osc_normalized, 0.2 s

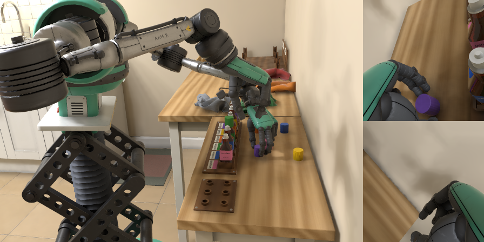R 404 -330 253, 0 1 -100, 100 0 0, 11, tips 15 29 124, 15 65 126, 6 44 74, -10 40 66, -21 39 60. L 512 -47 26, -1 1 -100, -26 97 1, 40, tips 15 -19 125, 23 -74 126, 6 -74 126, -10 -40 66, -21 -39 60. Camera 199 -1050 524, 7 93 -35, 99 -10 -7

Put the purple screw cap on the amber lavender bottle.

[0.000, 0.000, 0.000, 0.000, 0.000, 0.000, 0.79, 0.000, 0.000, 0.000, 0.000, 0.000, 0.000, 0.000, 0.000, 0.000, 0.000, 0.000, 0.000, 0.000, 0.000, 0.000, 0.001, 0.000, -0.005, 0.000, 0.000, 0.000, 0.18, 0.000, -0.013, 0.000, 0.000, 0.013, 0.000, 0.000, 0.013, 0.000, 0.000, 0.000, 0.000, 0.000, 0.000, 0.000]
